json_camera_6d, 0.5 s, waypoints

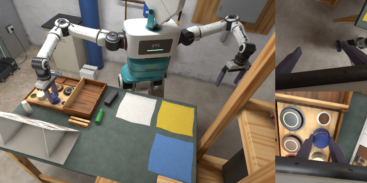R -516 35 1076, -7 68 73, -23 70 -68, 47. L 577 -55 1132, -7 68 73, -97 12 -20, 128. Base. Camera 898, 7 -68 -73
{"right": {"position": [-0.516, 0.035, 1.076], "rotation": [0.970, 0.216, -0.112, -0.234, 0.697, -0.678], "gripper": 0.047}, "left": {"position": [0.577, -0.055, 1.132], "rotation": [0.224, 0.720, -0.657, -0.972, 0.118, -0.202], "gripper": 0.128}, "base": [0.000, 0.000, 0.000]}

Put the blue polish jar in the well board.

{"right": {"position": [-0.517, 0.044, 1.085], "rotation": [0.970, 0.217, -0.111, -0.233, 0.698, -0.677], "gripper": 0.042}, "left": {"position": [0.576, -0.054, 1.132], "rotation": [0.224, 0.720, -0.657, -0.972, 0.119, -0.202], "gripper": 0.128}, "base": [0.000, 0.000, 0.000]}
